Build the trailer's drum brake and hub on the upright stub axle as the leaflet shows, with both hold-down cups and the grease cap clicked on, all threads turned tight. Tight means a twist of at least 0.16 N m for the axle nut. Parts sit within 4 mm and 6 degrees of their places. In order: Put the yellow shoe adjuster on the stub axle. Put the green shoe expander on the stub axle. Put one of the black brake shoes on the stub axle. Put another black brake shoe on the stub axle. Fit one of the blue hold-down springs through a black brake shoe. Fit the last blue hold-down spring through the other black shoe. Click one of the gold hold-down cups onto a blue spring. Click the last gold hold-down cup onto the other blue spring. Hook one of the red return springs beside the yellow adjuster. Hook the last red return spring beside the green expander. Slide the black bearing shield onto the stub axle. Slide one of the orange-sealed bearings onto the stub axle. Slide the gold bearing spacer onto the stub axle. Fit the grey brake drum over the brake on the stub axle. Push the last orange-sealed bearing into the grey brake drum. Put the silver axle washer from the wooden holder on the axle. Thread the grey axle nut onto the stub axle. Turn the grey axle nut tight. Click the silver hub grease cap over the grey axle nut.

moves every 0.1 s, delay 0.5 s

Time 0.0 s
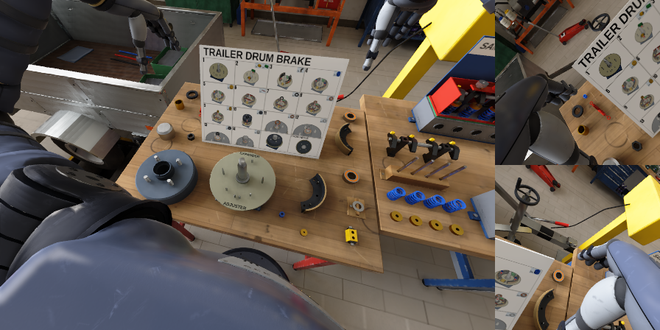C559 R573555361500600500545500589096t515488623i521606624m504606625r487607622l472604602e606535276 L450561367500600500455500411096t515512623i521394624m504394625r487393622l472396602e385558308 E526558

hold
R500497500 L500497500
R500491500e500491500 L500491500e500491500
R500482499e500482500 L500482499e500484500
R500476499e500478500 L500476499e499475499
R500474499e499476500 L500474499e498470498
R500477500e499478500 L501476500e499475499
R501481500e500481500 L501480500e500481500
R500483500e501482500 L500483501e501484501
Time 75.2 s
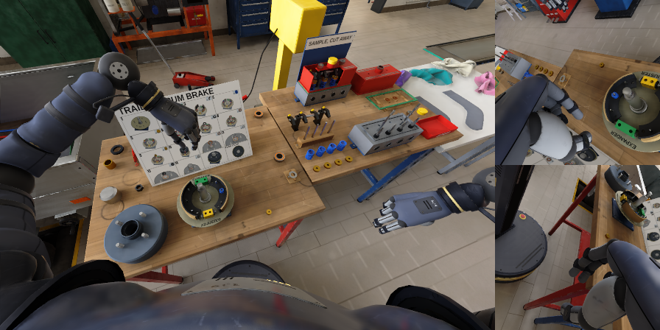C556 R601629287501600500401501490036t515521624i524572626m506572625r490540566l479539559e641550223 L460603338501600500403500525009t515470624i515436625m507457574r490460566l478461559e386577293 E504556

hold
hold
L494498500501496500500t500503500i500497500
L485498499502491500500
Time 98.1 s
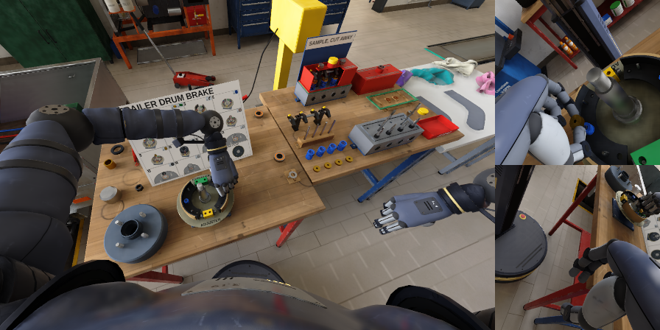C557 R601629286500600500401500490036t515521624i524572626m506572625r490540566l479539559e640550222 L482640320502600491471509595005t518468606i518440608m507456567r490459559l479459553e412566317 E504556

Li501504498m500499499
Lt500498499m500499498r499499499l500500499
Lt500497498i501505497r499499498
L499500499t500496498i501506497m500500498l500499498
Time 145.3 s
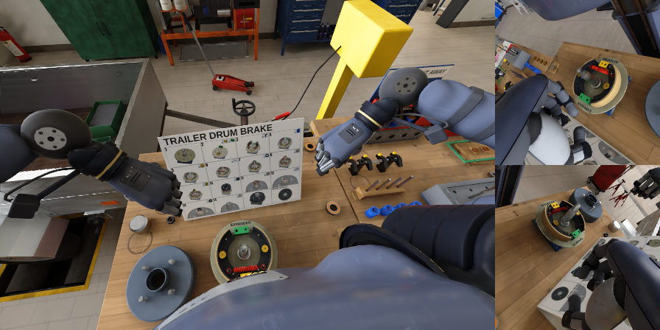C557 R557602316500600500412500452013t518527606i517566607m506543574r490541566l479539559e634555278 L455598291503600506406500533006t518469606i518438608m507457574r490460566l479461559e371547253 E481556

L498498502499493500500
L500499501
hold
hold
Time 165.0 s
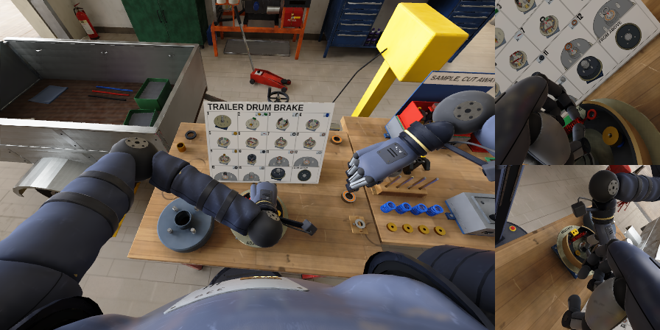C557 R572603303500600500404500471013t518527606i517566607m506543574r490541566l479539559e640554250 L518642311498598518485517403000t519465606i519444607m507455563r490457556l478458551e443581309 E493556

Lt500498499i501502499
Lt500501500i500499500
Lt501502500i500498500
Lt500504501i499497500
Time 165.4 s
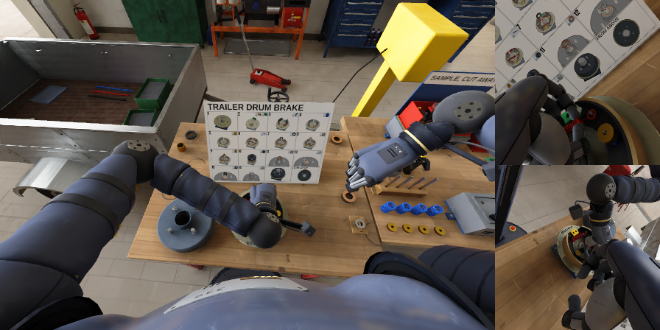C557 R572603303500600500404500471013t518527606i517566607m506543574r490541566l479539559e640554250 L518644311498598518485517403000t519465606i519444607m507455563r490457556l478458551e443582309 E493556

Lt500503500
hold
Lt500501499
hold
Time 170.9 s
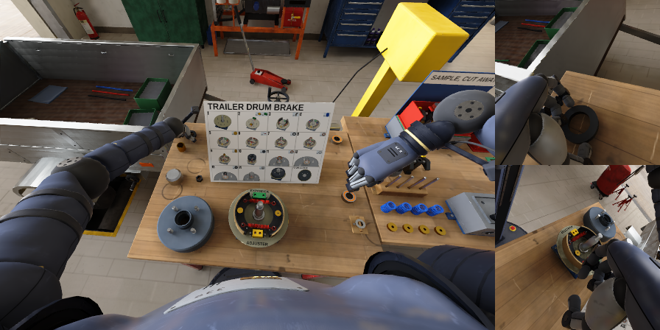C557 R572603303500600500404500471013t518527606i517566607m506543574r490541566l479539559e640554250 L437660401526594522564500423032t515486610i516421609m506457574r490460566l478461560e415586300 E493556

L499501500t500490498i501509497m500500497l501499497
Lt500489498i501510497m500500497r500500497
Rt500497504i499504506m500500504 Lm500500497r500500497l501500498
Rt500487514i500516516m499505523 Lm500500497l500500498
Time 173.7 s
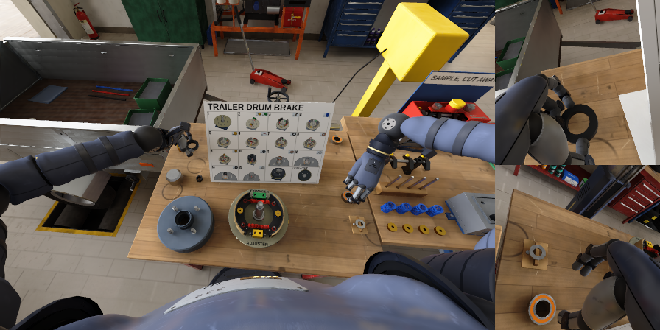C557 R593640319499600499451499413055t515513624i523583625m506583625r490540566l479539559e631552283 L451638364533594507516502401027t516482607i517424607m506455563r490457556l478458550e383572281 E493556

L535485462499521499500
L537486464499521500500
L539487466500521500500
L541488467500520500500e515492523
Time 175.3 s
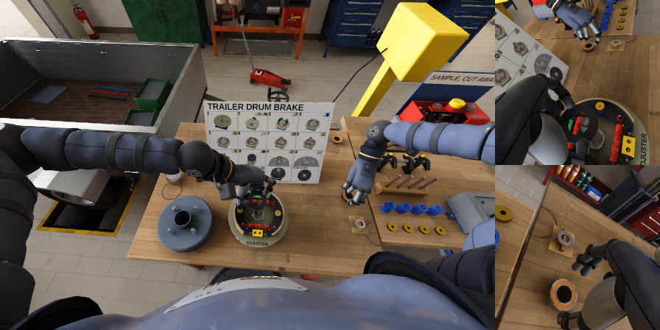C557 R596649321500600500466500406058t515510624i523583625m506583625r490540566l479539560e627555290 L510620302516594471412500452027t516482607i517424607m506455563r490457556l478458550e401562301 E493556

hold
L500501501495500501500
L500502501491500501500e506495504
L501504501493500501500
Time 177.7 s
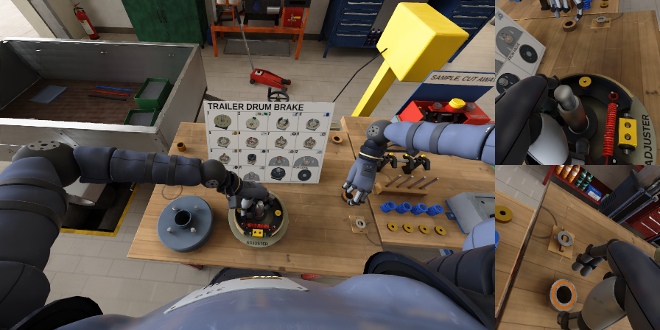C556 R596649321500600500466500406058t515510624i523583625m506583625r490540566l479539560e627555290 L512644301513592462410495458027t516482607i517425607m506455563r490458555l478458550e408574302 E493556

R500512500t500505500i500495500m500495500 Lt499504502i499496502
R499508500t500505500i500495500m500495500 Lt499504503i499496503
R500504500t500504500i500495500m500495500
Rt500504500i500495500m500495500
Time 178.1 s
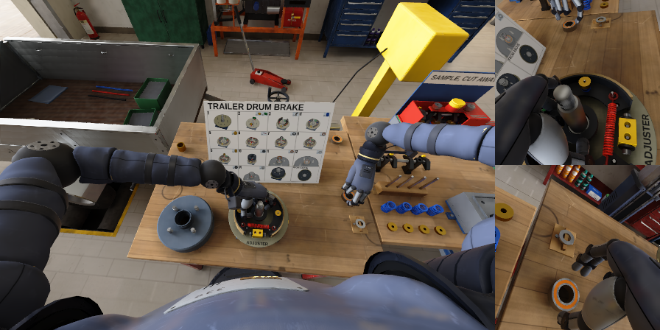C556 R596651322500600500466500406058t515510624i523583625m506583625r490540566l479539560e627556291 L512644301513592462410496458027t517482607i517424608m506455563r490458555l478458550e408574302 E493556

Rt500504500i500495500m500495500
Rt500499500i500495500m500495500
Rt500500499i500499500m500499500
Rt501519497i499492499m500493498r500500499l500500499
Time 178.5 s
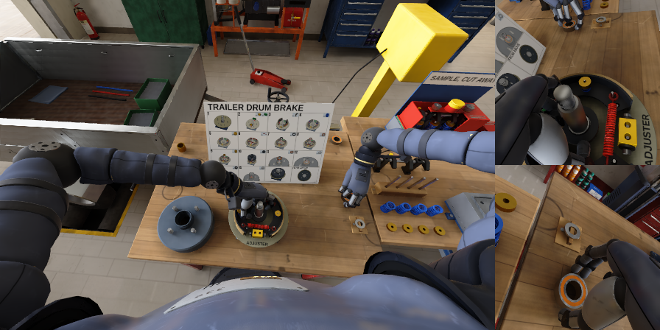C557 R596657322500600500466500406049t515514624i523579625m506579625r490540566l479539560e626560291 L512645301513592462410496458032t516486609i516421609m506455563r490458555l478458550e408575301 E493556

Rt503538489i498485496m499486495r500500497l500500497
Rt505549480i498477493m499478491l501500497
R499499500t505546481i498476493r500500497 L500500500
R499495500t505547480i497473492m500475490r500500497l501501498 L500496500
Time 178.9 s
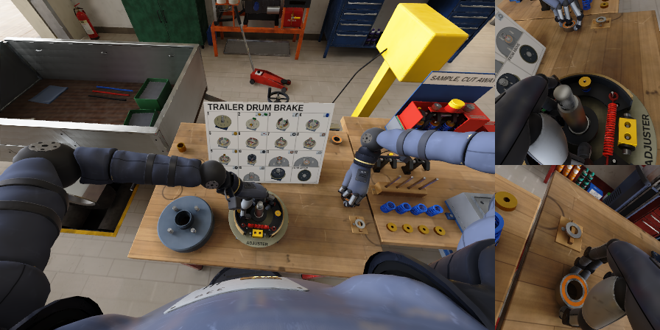C556 R596657322500600500466500406043t515516625i524574625m506574625r490540566l479539560e626560292 L512645301513592462410496458034t515487610i516420610m506455563r490458555l478458550e408575301 E493556

R499490500500499500500t505546480l501500498 L500490499
R495484498500494500500r500500497l500500498 L500479499m500500502r500501501l500501501
R488479496500489500500r500500497l500500498 L499470500t500500499m500501506r500503503l501503503e496480504
R475476493500485500500 L499465500m500502507r500502506l500501504
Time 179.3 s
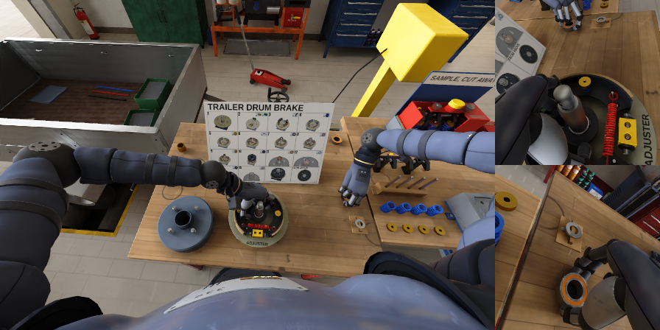C557 R597657322500600500466500406039t515520624i524574625m506573625r490540564l479539557e626560292 L512645301513592462410496458034t515487610i516420610m506455563r490458555l478458550e408575301 E493556

R464475491500482500500r500501497l500501498e494491510 L499463500m500501507l501502504
R458475489500481500500e489489517 L493467502502500501500m500500506r500500503l501501505
R456477488500482499500 L484474506505499502500r500500502l500500503
R454478488500482500500r499501499l500501498 L470487513506498502500r500500502l500500503
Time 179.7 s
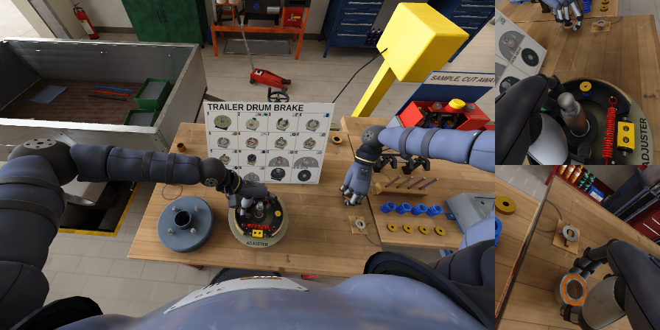C557 R595653321500600500470500405038t515520624i524573625m507573625r490540561l479540555e626558290 L512640301513591462410495458034t515487610i516420610m506455563r490458556l478458551e407572301 E493556

R453478488499482500500 L459499519508498503500r500500502e469489479
R454479488499482500500 L453506522508498503500r500500502e470492476
R454479489500482500500r500502499 L453507522508498503500r500500502l501500501e470494474
R454480489500482500500 L453507521508498503500r500500502l501500501e472494473
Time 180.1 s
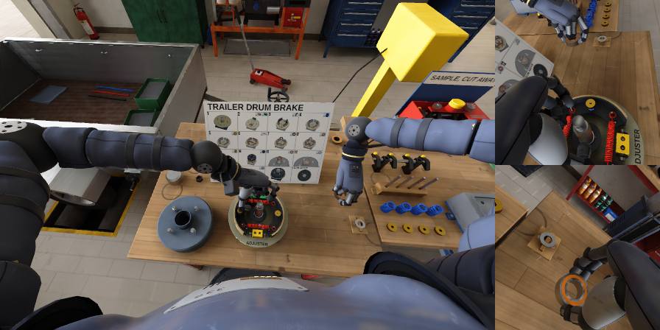C557 R581642318500600500495500400038t515520624i524573626m507573625r490541558l479540553e624554294 L511624302513592463410495457033t515487609i516420610m506457572r490460562l479461555e404562303 E493556

R454480489500482501500 L453507521508498504500
R454481488499482501500 L453507521508498504500
R453481488499483500500 L453506520508498503500
R453482489500483500500e449494522 L454506519507498503500
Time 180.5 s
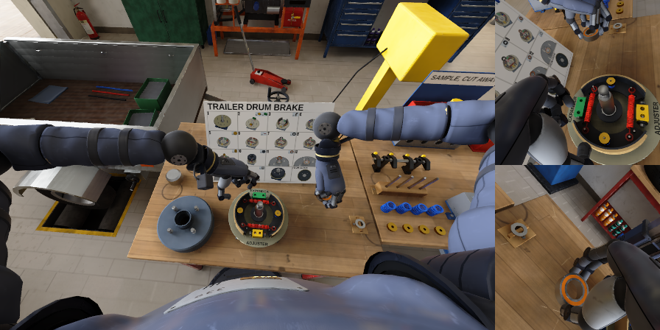C557 R561633313500600500523500403038t515520624i524573626m507573625r490541557l478541551e614551306 L495622310510596474411497454034t515487609i516420610m506457574r490460564l478461558e392557294 E493556

R453484489500483500500e445492518 L458506517507498504500
R454487489500482500500e445493514 L468505512507498504500e490498482
R458490490500482501500e447497510 L479503507506498503500e493494489
R471498493500484501500e460500505 L490501504e497495495
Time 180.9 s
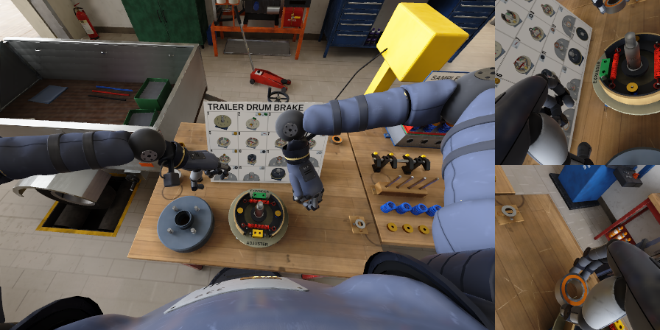C557 R541624308500600500549500413038t515520624i524573626m507573625r490543556l478541551e597549318 L474626320506599486413498451034t515487609i516420610m506457574r490460566l479461559e380555282 E493556

R485505496500488500500 Le499502498
R495504499500494500500
R500502500500498501500
hold
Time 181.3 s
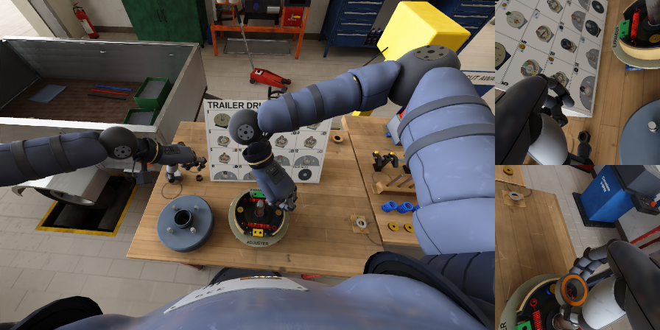C557 R521616303501600500570500429038t515520624i524573626m507573625r490543556l478541551e573545326 L456627327501600497415500448034t515487609i516420610m506457574r490460566l479461559e374555272 E493556

R500499499
hold
hold
R501503500501500499500
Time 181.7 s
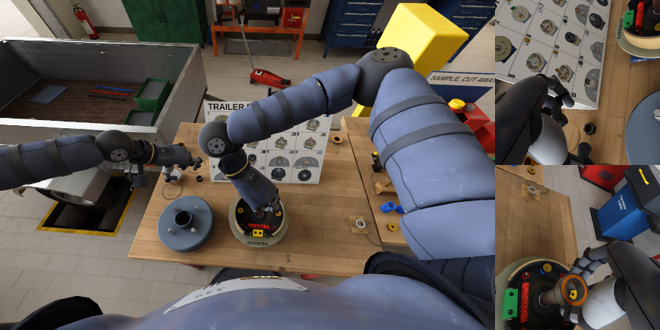C557 R512618301501600500582500443038t515520624i524573626m507573625r490543556l478541551e561547328 L453629329500600500415500447034t515487609i516420610m506457574r490460566l479461559e373555270 E493556

R501506500
R500508499501500499500
R500508500
R500510500
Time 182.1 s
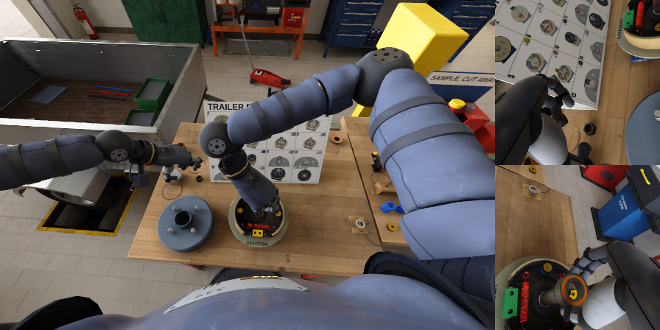C557 R511618301500600500582500443038t515520624i524573626m507573625r490543556l478541551e561547328 L453629329500600500415500447034t515487609i516420610m506457574r490460566l479461559e373555271 E493556

R501511500
R501511500
R500509500
R500505499
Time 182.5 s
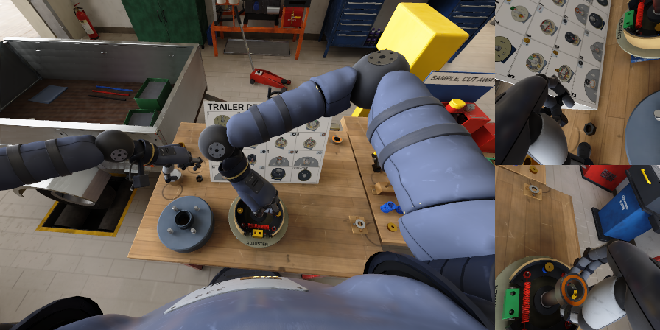C557 R512620301501600501582500443038t515520624i524573626m507573625r490543556l478541551e560548328 L453629329500600500415500447034t515487609i516420610m506457574r490460566l479461559e373555271 E493556

hold
hold
R500501500t505541484i497478493m499480492
R500500500t503529492i498485496m499486496
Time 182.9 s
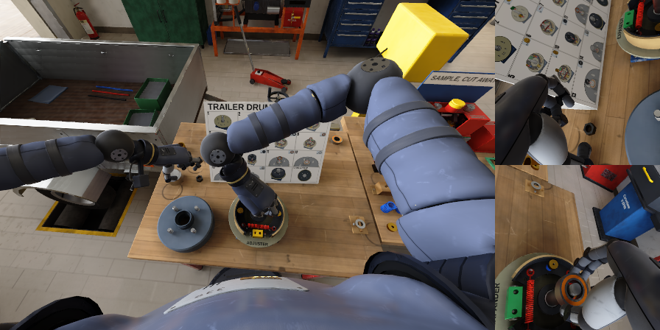C557 R512625301501600502582500443038t515520624i524573626m507573625r490543556l478541551e559551328 L453629329500600500415500447034t515487609i516420610m506457574r490460566l479461559e373555271 E493556

Rt501510498i499495499m500495499
Rt500499500i500501500m501500500
Rt500498500i500502500m501502500
Rt500497500i500503500m500503500
R500500500t500497500i500504500m500504500
Rt500494500i500506500m500507500r500498503l500500503
Rt500497500i500503500m500504500r500498506l500499503
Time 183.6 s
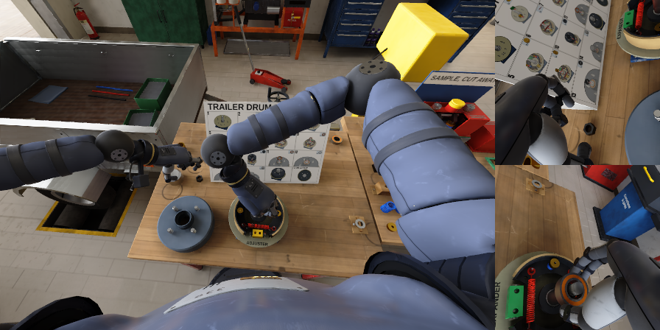C557 R512626301501600502582500443040t515519624i524574625m506573625r490543556l478541551e559552328 L453629329500600500415500447034t515487609i516420610m506457574r490460566l479461559e373555271 E493556

Rt500499500m500501500r500499504l501498506
Ri499499500r500499503l500499503
R500499500t500501500r500500502
R500496500t500501500l500500502
R500493500r500500502
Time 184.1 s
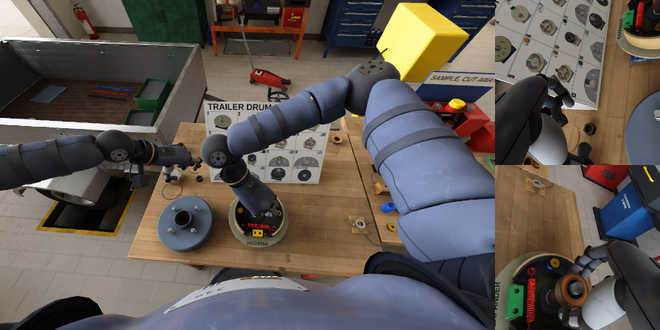C557 R512626301501600502582500443049t515514624i524579626m507578626r490543556l478541551e559552328 L453629329500600500415500447034t515487609i516420610m506457574r490460566l479461559e373555271 E493556

R500491499r500500502
R500492499r500500502l500500502
R500495500r500500502
Rl501500501
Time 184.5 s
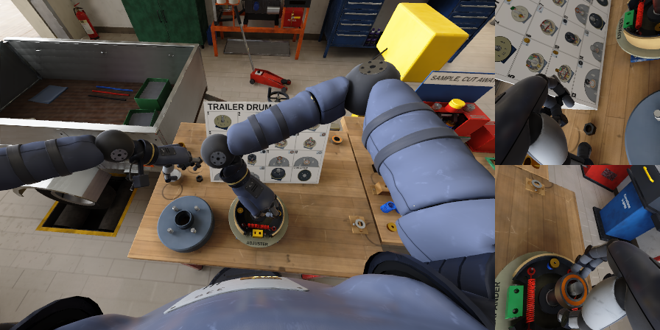C557 R512625301501600502582500443052t515513624i524580626m507580626r490541562l478540556e559552328 L453629329500600500415500447034t515487609i516420610m506457574r490460566l479461559e373555271 E493556

hold
Rt500504500i500496500m500495500r500499501l501499501
Rt500512500i500488500m500488500
Ri500488500m500488500
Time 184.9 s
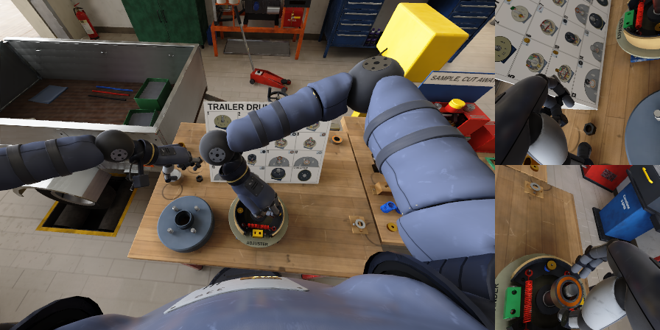C557 R512622301501600502582500443051t515514624i523580626m507580626r490541564l478540558e560550328 L453629329500600500415500447034t515487609i516420610m506457574r490460566l479461559e373555271 E493556

Rt500502500i500499500m500499500
Rt500506499i500497499m499497499r500500499l500501498
Rt499500500i500499500m500499500r500501500l500501500
Rt500505499i500494499m500494499r500500499l500500499
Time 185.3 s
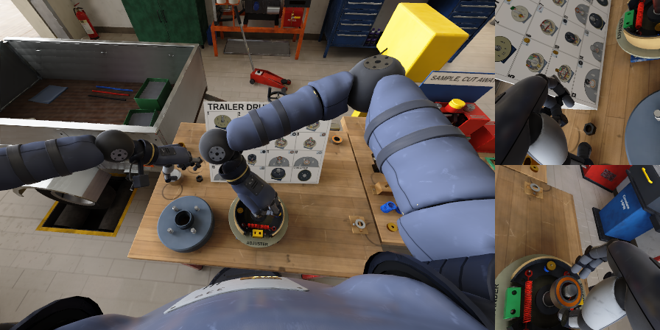C557 R512622301501600502582500443047t515515624i523578626m507577626r490540566l479539560e560550328 L453629329500600500415500447034t515487609i516420610m506457574r490460566l479461559e373555271 E493556

Rt500507498i500494499m500494498r500500498l500500498
Rt500501500i500499500m500499500r500500501l500499500
Rt500504500i500499500m500499500r500500499l501500500
R500501500t500497501i500502501m500502501r500500502l500500502
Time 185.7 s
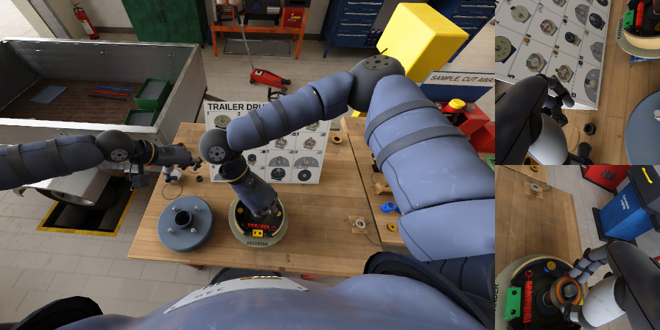C557 R512622301501600502582500443031t515524624i523570625m506570625r490540566l479539559e560550328 L453629329500600500415500447034t515487609i516420610m506457574r490460566l479461559e373555271 E493556

R500505500t500499501m500502501e498500500
R500510500r500500501e497503501
R500515500e499509500
R500519500t500497501e498511500
R501521500i500502500e498510500
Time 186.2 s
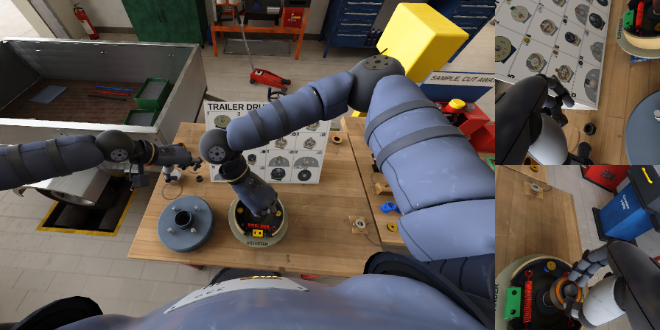C557 R512622301501600502582500443022t515528624i523566625m506565625r490540565l479539559e560550328 L453629329500600500415500447034t515487609i516420610m506457574r490460566l479461559e373555271 E493556

R501521500t499496501m500503501
R500521500
R500521500i501502501
R501521500i501502501
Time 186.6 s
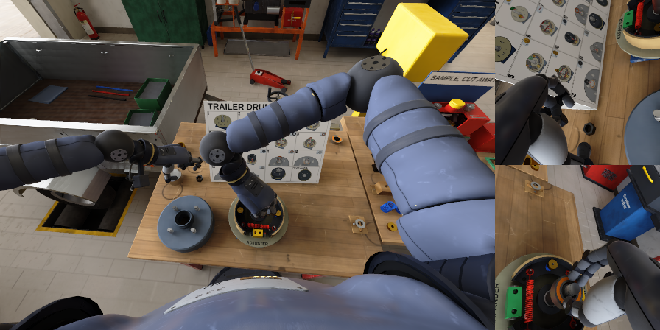C556 R512624301501600502582500443022t516529624i523566625m506565625r490540566l478539560e559551329 L453628329500600500415500447034t515487609i516420610m506457574r490460566l479461559e373555271 E493556

R501520500t499496500m500503501
R500519500i500503501m500504501
R501520500
R501520500i500503501
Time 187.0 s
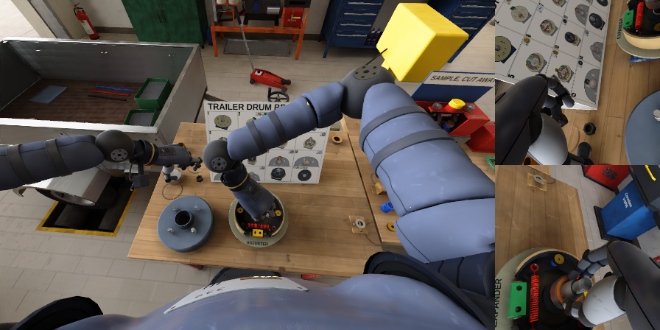C556 R512631301501600502582500443023t515528624i523566625m506566625r490540566l478539560e558554328 L453629329500600500415500447034t515487609i516420610m506457574r490460566l479461559e373555271 E493556

R500519500t500501501i500501501m500501501
R500515500t501507499i499498500m500498500r500500498l501500498
R500509500t501511498i499495499m500496499r500500497
R501504500l501500497
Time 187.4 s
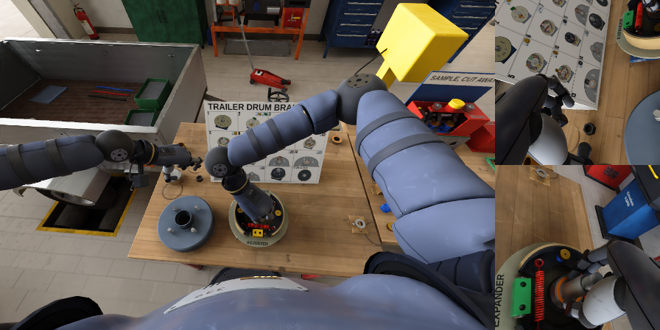C556 R512636302502600502582500443023t515528624i524566625m506566624r490540566l478539560e557558328 L453628329500600500415500447034t515487609i516420610m506457574r490460566l479461559e373555271 E493556

R501499500t501511498r500500497l501500497
R501498499m500498499r500500497
Rt501507499m500498500r500500497l500500498
Rt500499500i500501500m500502501r500500497l500500498
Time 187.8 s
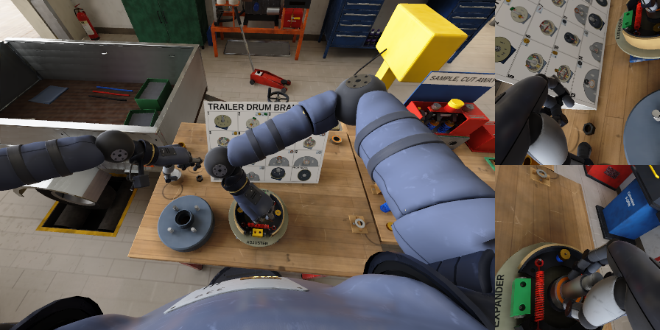C556 R512636302502600503582500443023t515528624i524566625m506566624r490540566l479539560e557558329 L453629329500600500415500447034t515487609i516420610m506457574r490460566l479461559e373555271 E493556

Rt500498500r500501498l500501499
Ri500502501r500501500l500501500
Ri500501501r500501502l500500502 Lt500501504i500497505m500500505
R500500500r499500503l500500503 Lt503508510i502488512m499495523
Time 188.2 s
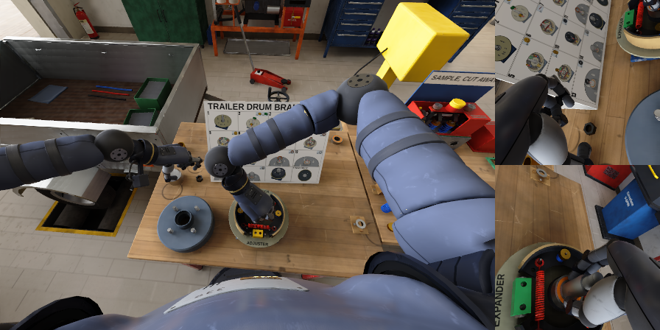C557 R512635301501600502582500443019t515530624i523564625m506564624r490540562l479539556e558558328 L453628329500600500415500447034t515487609i516420610m506457574r490460566l479461559e373555270 E493556

Ri500499500r499500503 Lt501516514i505480514m499476543
Rl500500502 Lt501522510i505479508m500445545
Lt498517504i506490503m501443528
Rr500500501 Li504495500m501462508
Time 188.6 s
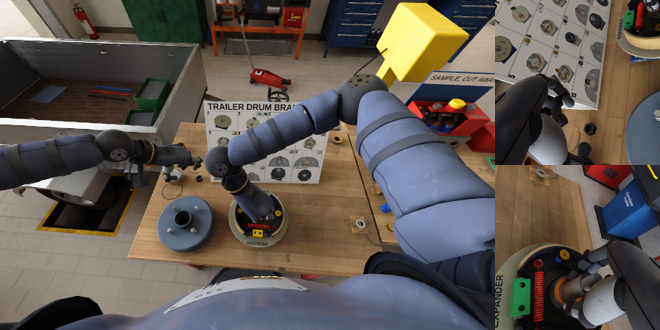C557 R512635301501600502582500443023t515527624i523565625m506565625r491540560l479540554e558558328 L453628329500600500415500447034t515487609i516420610m506457574r490460566l479461559e373555270 E493556

Lt499504499m501482500
hold
hold
Rt500500501i500501500m500501501r500500502l500500501 Lm500499500
